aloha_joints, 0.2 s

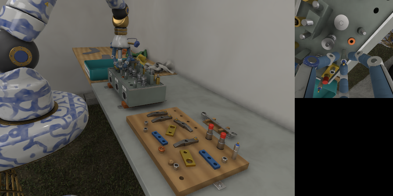R joints -24 29 17 98 -10 54 -141, 440 285 123, 0 1 -100, -100 -9 0, 21, tips 0 -19 147, 16 9 147, -16 9 147. Torso joints 515. Base. Camera 163 -577 354, 41 82 -41, 90 -43 4
[-0.419, 0.502, 0.294, 1.708, -0.169, 0.950, -2.452, 0.15, 0.000, -0.019, 0.147, 0.016, 0.009, 0.147, -0.016, 0.009, 0.147, 0.515, 0.000, 0.000, 0.000]

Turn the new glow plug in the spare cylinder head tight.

[-0.422, 0.501, 0.291, 1.706, -0.166, 0.952, -2.437, 0.09, 0.000, -0.014, 0.147, 0.012, 0.006, 0.147, -0.011, 0.006, 0.147, 0.515, 0.000, 0.000, 0.000]
